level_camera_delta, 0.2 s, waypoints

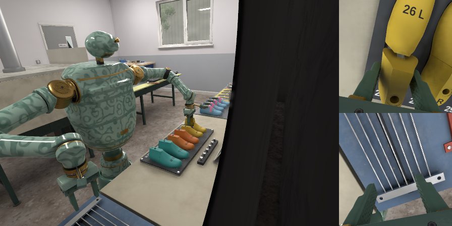R -316 483 455, 0 100 0, -65 0 -76, 60. L 121 563 1199, 0 100 -1, -48 -1 -88, 45. Base. Camera 625, -2 37 93, 100 6 0

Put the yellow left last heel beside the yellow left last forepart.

R500500500 L502504499501500499490 B500500500
